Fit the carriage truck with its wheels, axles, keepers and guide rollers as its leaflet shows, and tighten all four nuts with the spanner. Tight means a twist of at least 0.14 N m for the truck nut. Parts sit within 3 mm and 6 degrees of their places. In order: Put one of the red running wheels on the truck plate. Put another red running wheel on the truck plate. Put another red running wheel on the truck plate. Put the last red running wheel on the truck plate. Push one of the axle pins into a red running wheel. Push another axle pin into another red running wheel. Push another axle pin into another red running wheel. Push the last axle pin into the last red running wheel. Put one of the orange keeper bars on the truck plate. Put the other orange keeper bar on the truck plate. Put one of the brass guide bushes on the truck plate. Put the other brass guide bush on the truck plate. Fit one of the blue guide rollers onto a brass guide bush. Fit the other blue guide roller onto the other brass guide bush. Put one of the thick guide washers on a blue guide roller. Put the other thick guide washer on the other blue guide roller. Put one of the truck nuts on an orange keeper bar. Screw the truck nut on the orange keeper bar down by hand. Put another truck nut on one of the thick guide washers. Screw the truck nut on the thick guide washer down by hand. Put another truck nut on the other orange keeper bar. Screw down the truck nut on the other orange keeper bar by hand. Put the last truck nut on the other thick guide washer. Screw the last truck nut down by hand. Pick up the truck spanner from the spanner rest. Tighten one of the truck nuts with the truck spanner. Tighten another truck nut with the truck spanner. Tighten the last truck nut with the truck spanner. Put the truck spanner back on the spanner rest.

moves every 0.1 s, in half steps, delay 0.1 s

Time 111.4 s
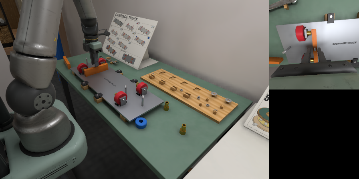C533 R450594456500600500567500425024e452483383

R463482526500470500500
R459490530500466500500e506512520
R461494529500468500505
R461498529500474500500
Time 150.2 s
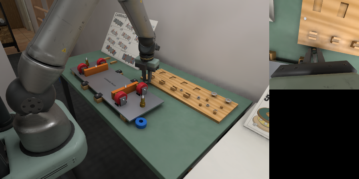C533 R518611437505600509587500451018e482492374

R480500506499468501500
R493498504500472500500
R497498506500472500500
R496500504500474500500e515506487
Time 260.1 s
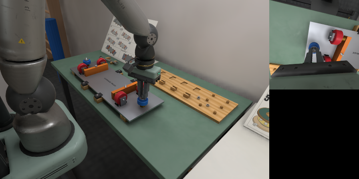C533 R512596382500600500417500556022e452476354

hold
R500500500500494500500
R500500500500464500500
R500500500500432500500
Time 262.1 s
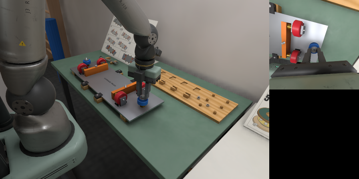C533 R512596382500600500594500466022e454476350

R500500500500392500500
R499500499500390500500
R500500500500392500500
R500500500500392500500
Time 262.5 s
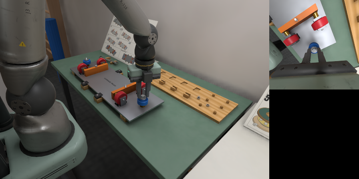C533 R512596382500600500588500547022e455476349

R500500500500392500500
R500500500500396500500
R500500500500414500500
R500500500500436500500e506500489
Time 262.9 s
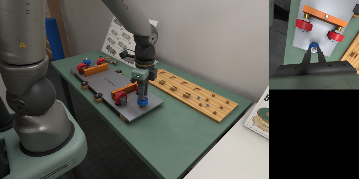C533 R512596382500600500531500595022e456476347

R500500500500456500500
R500500500500472500500
R499500501500486500500
hold
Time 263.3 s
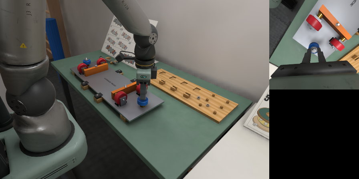C533 R512596382500600500507500600022e456476346

hold
R500500500500500500485
hold
hold
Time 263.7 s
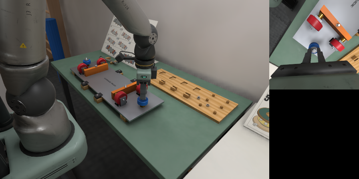C533 R512596382500600500507500600012e456476346

hold
R500500500500506500500
R500500500500534500500
R500500500500568500500
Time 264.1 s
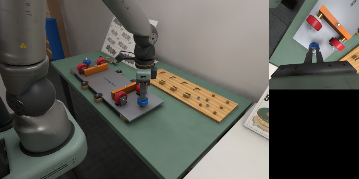C533 R512596382500600500518500598012e456476346

R500500500500590500500
R500500500500602500500
R500500500500608500500
R500500500500608500500
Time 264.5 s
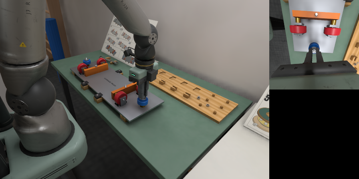C533 R512596382500600500581500559012e455476348

R500500500500608500500
R500500500500608500500
R500500500500608500500
R500500500500608500500
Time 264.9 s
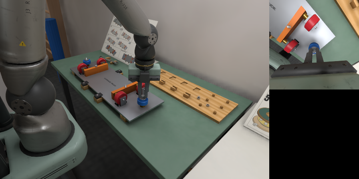C533 R512597382500600500598500479012e455476350

R500500500500608500500
R500500500500608500500
R500500500500608500500
R500500500500608500500
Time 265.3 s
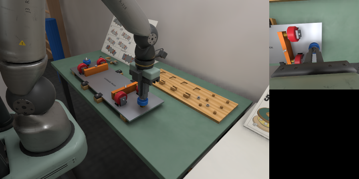C533 R512597382500600500550500413012e454476351

R500500500500608500500
R500500500500608500500
R500500500500608500500
R500500500500608500500
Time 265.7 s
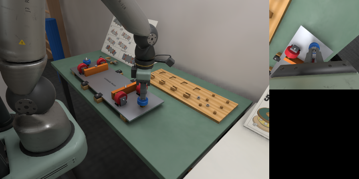C533 R512597382500600500469500405012e453476352

R500500500500608500500
R500500500500608500500
R500500500500608500500
R500500500500608500500
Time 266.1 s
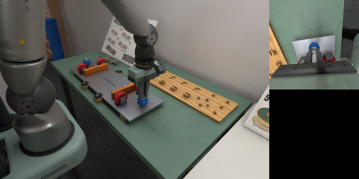C533 R512597382500600500409500459012e453476353

R500500500500610500500
R500500500500606500500
R500500500500584500500
R500500500500562500500
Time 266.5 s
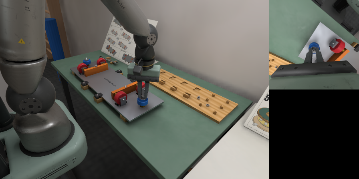C533 R512597382500600500406500533012e452476354

R500500500500544500500
R500500500500530500500e503500494
R500500500500516500500
hold
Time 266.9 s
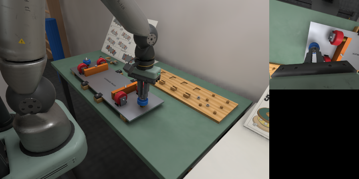C533 R512597382500600500417500556012e453476353

hold
R500500500500500500510
hold
R500500500500494500500
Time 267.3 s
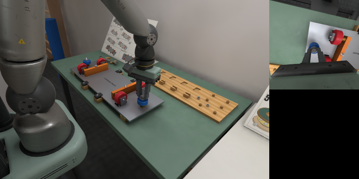C533 R512597382500600500417500556022e453476353

R500500500500464500500
R500500500500432500500
R500500500500410500500
R500500500500396500500
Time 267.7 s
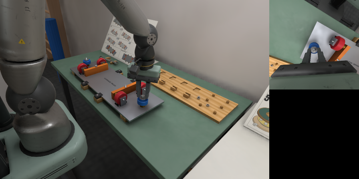C533 R512597382500600500401500514022e453476353

R500500500500392500500
R500500500500392500500
R500500500500392500500
R500500500500392500500
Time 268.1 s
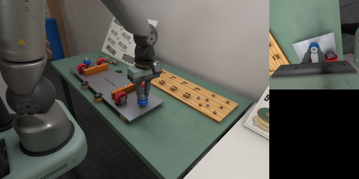C533 R512597382500600500424500436022e453476352

R500500500500392500500
R500500500500392500500
R500500500500392500500
R500500500500392500500
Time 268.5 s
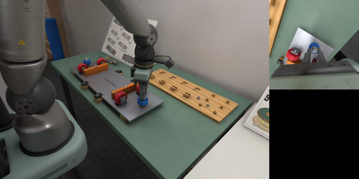C533 R512597382500600500497500400022e453476351

R501500499500392500500
R500500500500392500500
R500500500500390500500
R500500500500392500500
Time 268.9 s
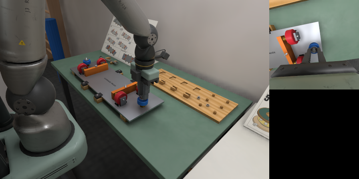C533 R512597382500600500572500431022e454476351

R500500500500392500500e507502490
R500500500499392499500
R500500500499392499500
R499500501500392500500
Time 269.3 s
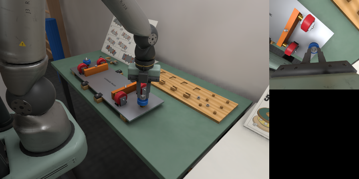C533 R512597382500600500600500507022e455476349

R500500500500392500500
R501500499500392500500
R500500500500392500500
R500500500500396500500
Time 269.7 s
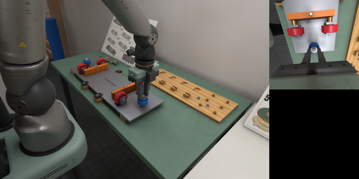C533 R512597382500600500561500579022e456476348

R500500500500414500500
R500500500500438500500
R500500500500456500500
R500500500500470500500
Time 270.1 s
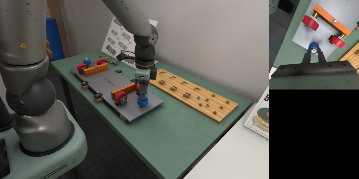C533 R512597382500600500514500599022e456476347

R500500500500484500500
hold
hold
R500500500500502500484
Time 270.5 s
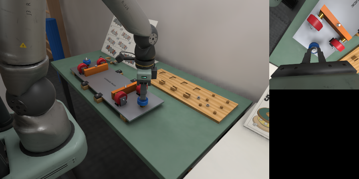C533 R512597382500600500506500600022e456476347

hold
hold
hold
R500500500500506500500
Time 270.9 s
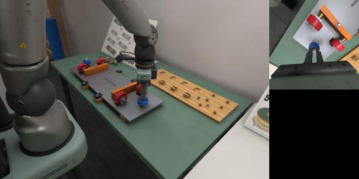C533 R512597382500600500507500600012e456476347

R500500500500534500500
R500500500500566500500
R500500500500590500500
R500500500500604500500
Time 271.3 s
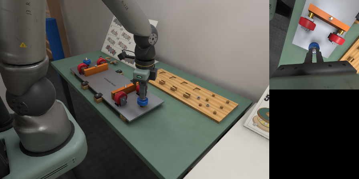C533 R512597382500600500550500586012e456476348

R500500500500608500500
R500500500500608500500
R500500500500608500500
R500500500500608500500
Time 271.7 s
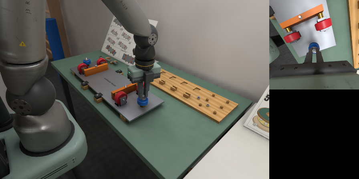C533 R512597382500600500598500520012e455476349

R500500500500608500500
R500500500500608500500
R500500500500608500500
R500500500500608500500
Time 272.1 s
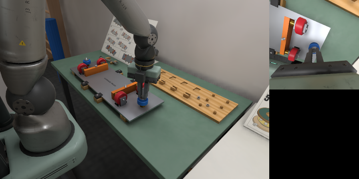C533 R512597382500600500581500441012e454476351

R500500500500608500500
R500500500500608500500
R500500500500608500500
R500500500500608500500e501502499
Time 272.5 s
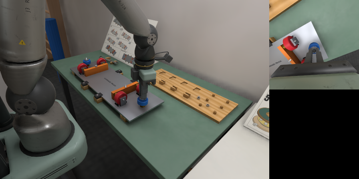C533 R512597382500600500510500401012e454476352

R500500500500608500500
R500500500500608500500
R500500500500608500500
R500502500500608500500
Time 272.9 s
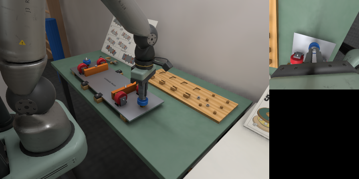C533 R512597382500600500433500426012e453476352

R501502499500608500500
R501502499500608500500
R500502500500610500500
R500502500500606500500
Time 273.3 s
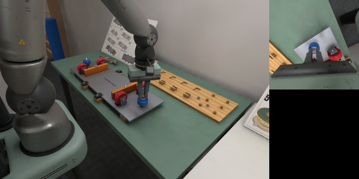C533 R512597382500600500400500500012e453476353

R500500500500584500500
R500500500500562500500
R500500500500544500500
R500500500500530500500
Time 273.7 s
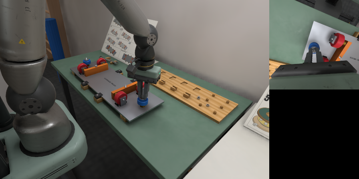C533 R512597382500600500413500550012e453476354

R500500500500516500500
hold
hold
R500500500500500500510
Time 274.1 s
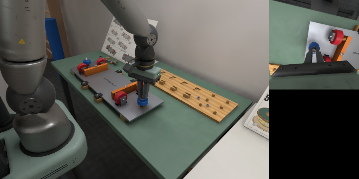C533 R512597382500600500417500556012e453476354

hold
R500500500500494500500
R500500500500464500500
R500500500500432500500
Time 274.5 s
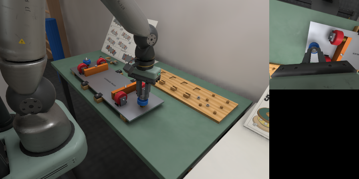C533 R512597382500600500411500546022e453476354

R500500500500410500500
R500500500500396500500
R500500500500392500500
R500500500500392500500
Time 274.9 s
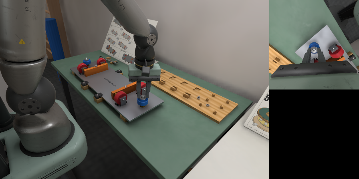C533 R512597383500600500404500472022e453476353

R500500500500392500500
R500500500500392500500
R500502500500392500500
R501502499500392500500
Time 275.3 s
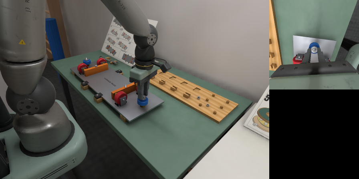C533 R512597382500600500456500410022e453476352

R500500500500392500500e506500489
R500498500500392500500
R499500499500392500500
R500500500500392500500
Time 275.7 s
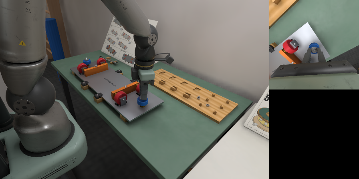C533 R512597382500600500538500407022e454476351

R500500500500392500500
R500500500500392500500
R500500500500392500500
R500500500500392500500
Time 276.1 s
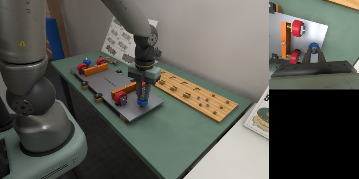C533 R512597382500600500594500466022e455476350

R500500500500392500500
R500500500500390500500
R500500500500392500500
R500500500500392500500
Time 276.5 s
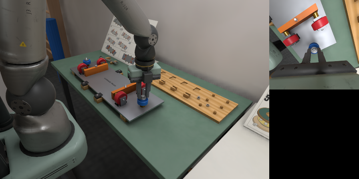C533 R512597382499600500588500547022e456476349

R500500500500392500500
R500500500500396500500
R500500500500414500500
R500500500501438499500e503500489
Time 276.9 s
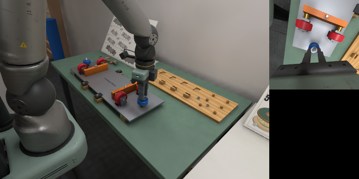C533 R512597382500600500531501595022e456476347

R500500500501456499500
R499500499500470500500
R500500500500484500500
R501500499500496500500
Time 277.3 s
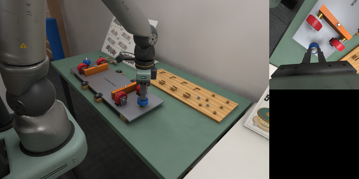C533 R512597382500600500506500600022e457476346

R500500500
R500500500500502500485
R500500500
hold
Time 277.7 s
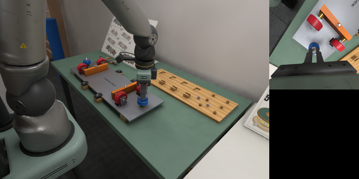C533 R512597382500600500507500600012e457476346

hold
R500500500500506500500
R500500500500534500500
R500500500500566500500
R500500500500590500500
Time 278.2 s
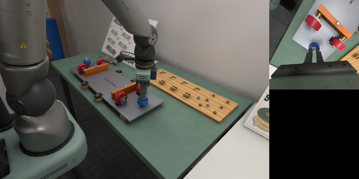C533 R512597382500600500526500597012e456476347

R500500500500602500500
R500500500500606500500
R500500500500606500500
R500500500500606500500
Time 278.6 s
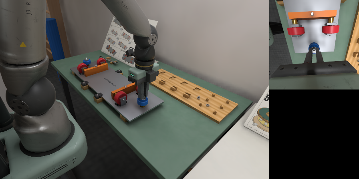C533 R512597382500600500586500551012e455476348

R500500500500606500500
R500500500500606500500
R500500500500606500500
R500500500500606500500
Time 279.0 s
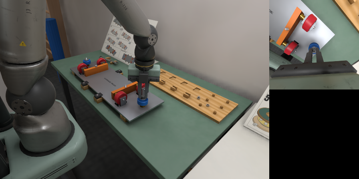C533 R512597382500600500596500471012e455476350

R500500500500606500500
R500500500500606500500
R500500500500606500500
R500500500500606500500
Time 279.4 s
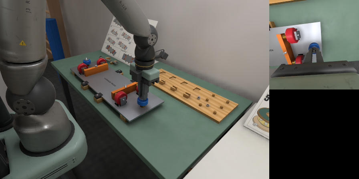C533 R512597382500600500544500410012e454476351

R500500500500606500500
R500500500500606500500
R500500500500606500500
R500500500500608500500
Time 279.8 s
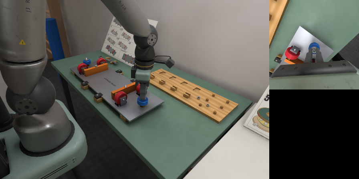C533 R512597382500600500464500407012e454476352

R500502500500606500500
R500502500500606500500
R500502500500606500500
R500502500500606500500
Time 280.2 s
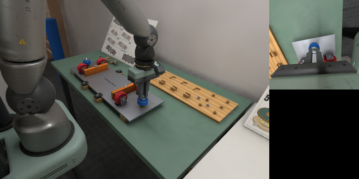C533 R512597382500600500407500463012e453476353

R500502500500602500500
R500500500500584500500
R500500500500562500500
R500500500500544500500
